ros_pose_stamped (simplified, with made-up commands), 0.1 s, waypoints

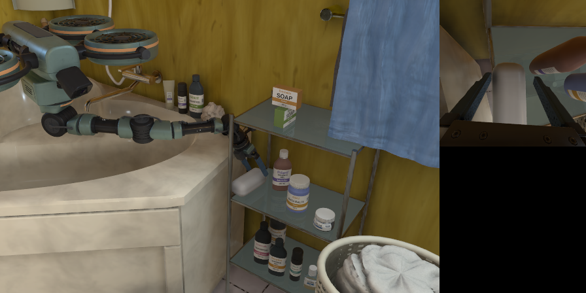R 488 562 63, 16 45 -88, 98 3 19, 80. Camera 1425 -414 884, -67 57 -47, 64 77 1
pose: {position: {x: 0.4878, y: 0.5617, z: 0.0634}, orientation: {x: -0.659, y: -0.710, z: -0.225, w: 0.098}}
gripper: {position: 0.0800}

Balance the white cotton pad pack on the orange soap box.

pose: {position: {x: 0.4980, y: 0.5611, z: 0.0528}, orientation: {x: -0.669, y: -0.699, z: -0.238, w: 0.088}}
